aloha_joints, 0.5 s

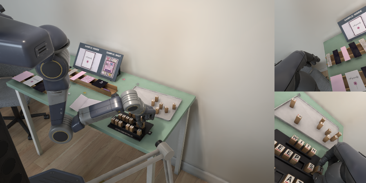R joints 62 -1 4 110 28 -84 -46, 296 -459 44, 0 0 -100, 96 -28 0, 4, tips 15 33 124, 16 58 125, 7 45 63, -10 42 57, -22 41 51. L joints 70 72 -52 111 65 -98 24, 455 330 321, 0 0 -100, -100 0 0, 96, tips 15 12 123, 21 -106 124, 4 -106 125, -13 -107 122, -28 -104 102. Torso joints 499. Base. Camera -504 -684 801, 78 25 -57, 30 -95 0
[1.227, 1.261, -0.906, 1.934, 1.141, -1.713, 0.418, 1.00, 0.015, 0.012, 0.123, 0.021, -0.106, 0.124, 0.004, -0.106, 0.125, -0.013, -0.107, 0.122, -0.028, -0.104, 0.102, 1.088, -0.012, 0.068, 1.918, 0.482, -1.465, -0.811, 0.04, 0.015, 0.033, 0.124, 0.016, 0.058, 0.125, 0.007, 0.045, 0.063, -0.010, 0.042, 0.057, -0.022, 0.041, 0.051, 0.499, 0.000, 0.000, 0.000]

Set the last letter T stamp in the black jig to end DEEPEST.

[1.227, 1.261, -0.906, 1.934, 1.141, -1.713, 0.418, 1.00, 0.015, 0.012, 0.123, 0.021, -0.106, 0.124, 0.004, -0.106, 0.125, -0.013, -0.107, 0.122, -0.028, -0.104, 0.102, 1.086, -0.029, 0.070, 1.893, 0.485, -1.427, -0.831, 0.00, 0.016, 0.043, 0.120, 0.018, 0.048, 0.121, 0.007, 0.045, 0.063, -0.011, 0.043, 0.056, -0.021, 0.040, 0.052, 0.499, 0.000, 0.000, 0.000]
